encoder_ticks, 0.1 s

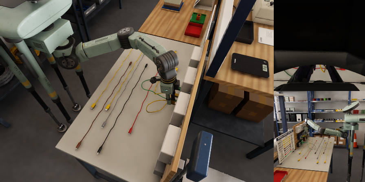R joints -35 105 77 75 -93 -98 -43, 851 -44 972, 20 1 -98, 2 -100 0, 16. Torso joints 589. Base. Camera 882 -548 1664, -23 56 -79, 92 38 0
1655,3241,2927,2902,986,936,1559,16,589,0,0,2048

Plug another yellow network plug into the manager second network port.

1659,3238,2927,2890,998,951,1567,0,589,0,0,2048
